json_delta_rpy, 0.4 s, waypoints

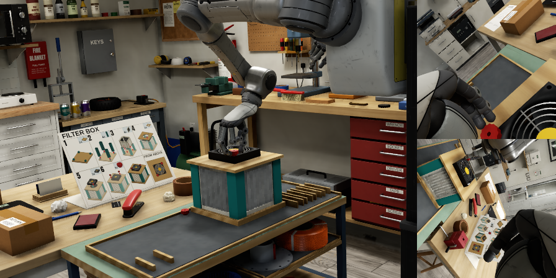R 624 -522 432, 57 1 -82, 5 100 5, 25, tips 14 22 134, 16 80 135, 7 47 80, -11 43 71. L 526 49 232, 1 0 -100, -16 -99 0, 33, tips 15 -26 134, 26 -75 135, 7 -75 135, -11 -44 71. Base. Camera -637 1192 617, 73 -65 -21, -68 -73 -7

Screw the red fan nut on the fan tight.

{"right": {"position": {"x": 0.1, "y": -0.1, "z": -0.3}, "rotation": {"roll": 0.1, "pitch": 0.1, "yaw": 0.0}, "thumb": {"thumb_x": 0.1, "thumb_y": 0.0, "thumb_z": 0.0}, "index": {"index_x": -0.1, "index_y": -0.4, "index_z": 0.0}, "middle": {"middle_x": -0.1, "middle_y": 0.1, "middle_z": 0.2}, "ring": {"ring_x": -0.2, "ring_y": 0.4, "ring_z": -0.7}}, "left": {"position": {"x": 0.5, "y": 0.3, "z": -0.2}, "rotation": {"roll": -0.2, "pitch": 0.2, "yaw": 40.8}, "grip": 0.23, "thumb": {"thumb_x": 1.0, "thumb_y": -4.0, "thumb_z": 0.0}, "index": {"index_x": 0.0, "index_y": 5.0, "index_z": 0.0}, "middle": {"middle_x": 0.0, "middle_y": 5.0, "middle_z": 0.0}, "ring": {"ring_x": 0.0, "ring_y": -0.2, "ring_z": -0.6}}, "base": {"forward": 0.1, "left": 0.0, "turn_left": 0.0}}
